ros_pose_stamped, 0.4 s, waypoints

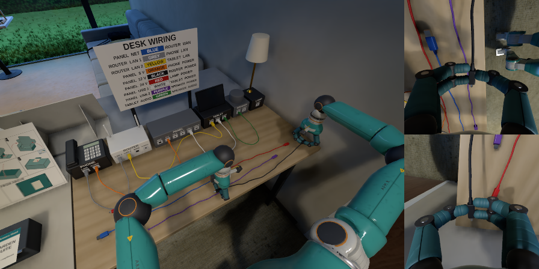R 429 -600 79, -1 -1 -100, 98 18 -1, 6, tips 0 -13 129, 12 10 131, -12 10 130. L 432 -118 58, 0 -1 -100, -98 18 0, 6, tips 0 13 129, 12 -10 131, -12 -10 130. Base. Camera 164 110 754, 61 -33 -72, -50 -87 -1
right_pose: {position: {x: 0.4291, y: -0.5997, z: 0.0791}, orientation: {x: 0.641, y: 0.768, z: -0.005, w: 0.000}}
right_gripper: {position: 0.0063}
right_thumb: {thumb_x: 0.0000, thumb_y: -0.0132, thumb_z: 0.1287}
right_index: {index_x: 0.0115, index_y: 0.0104, index_z: 0.1305}
right_middle: {middle_x: -0.0115, middle_y: 0.0102, middle_z: 0.1305}
left_pose: {position: {x: 0.4325, y: -0.1177, z: 0.0578}, orientation: {x: 0.639, y: -0.769, z: 0.004, w: 0.006}}
left_gripper: {position: 0.0063}
left_thumb: {thumb_x: 0.0000, thumb_y: 0.0130, thumb_z: 0.1292}
left_index: {index_x: 0.0115, index_y: -0.0105, index_z: 0.1306}
left_middle: {middle_x: -0.0115, middle_y: -0.0104, middle_z: 0.1303}
base: {forward: 0.0000, left: 0.0000, turn_left: 0.000}

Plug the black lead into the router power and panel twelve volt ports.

right_pose: {position: {x: 0.4588, y: -0.4554, z: 0.1466}, orientation: {x: 0.477, y: 0.879, z: -0.001, w: -0.002}}
right_gripper: {position: 0.0000}
right_thumb: {thumb_x: 0.0000, thumb_y: 0.0004, thumb_z: 0.1204}
right_index: {index_x: 0.0115, index_y: -0.0016, index_z: 0.1240}
right_middle: {middle_x: -0.0115, middle_y: -0.0016, middle_z: 0.1240}
left_pose: {position: {x: 0.4663, y: -0.0617, z: 0.1402}, orientation: {x: 0.469, y: -0.883, z: 0.006, w: 0.005}}
left_gripper: {position: 0.0000}
left_thumb: {thumb_x: 0.0000, thumb_y: -0.0013, thumb_z: 0.1199}
left_index: {index_x: 0.0115, index_y: 0.0021, index_z: 0.1231}
left_middle: {middle_x: -0.0115, middle_y: 0.0015, middle_z: 0.1239}
